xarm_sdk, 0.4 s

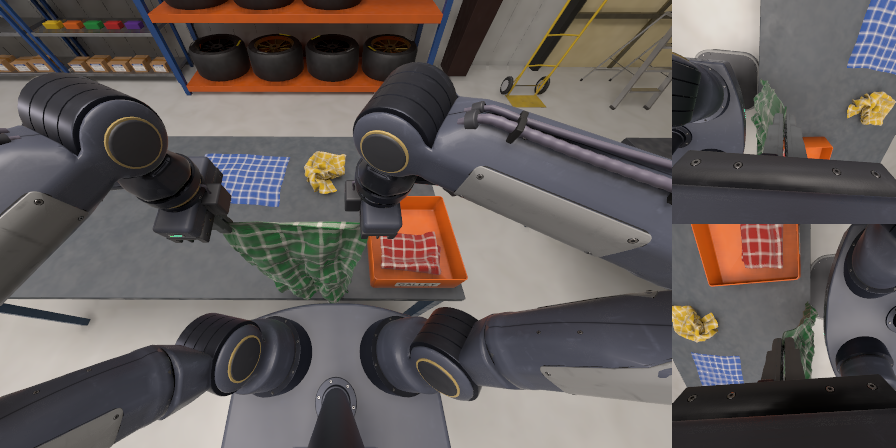R 254 -57 1244, 18 0 -98, -98 0 -18, 2. L 249 198 1243, 18 0 -98, 98 1 18, 2. Base. Head 0 58. Camera 40 0 1581, 53 0 -85, 0 -100 0
right.set_servo_cartesian([253.9, -56.8, 1244.2, -169.9, 0.2, -89.8])
right.set_gripper_position(19)
left.set_servo_cartesian([249.1, 198.2, 1243.0, 169.7, 0.0, 90.6])
left.set_gripper_position(18)
base.move(0.0, 0.0, 0.0)
head.move(-0.1, 57.9)

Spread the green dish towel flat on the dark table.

right.set_servo_cartesian([268.5, -60.0, 1202.7, -170.0, -0.5, -90.3])
right.set_gripper_position(0)
left.set_servo_cartesian([265.3, 199.7, 1201.8, 170.3, -0.5, 90.5])
left.set_gripper_position(0)
base.move(0.0, 0.1, 0.0)
